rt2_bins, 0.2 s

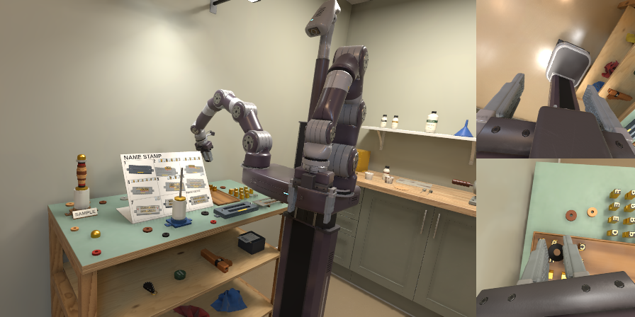R -59 -689 1054, -51 -12 -85, -28 96 4, 25. L 274 231 1102, -1 0 -100, 20 -98 -1, 94. Base. Camera 915 606 1363, -68 -72 -18, -74 67 10

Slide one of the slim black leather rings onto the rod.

0 152 140 154 121 131 136 255 128 128 128 128 128 128 0 128 128 128
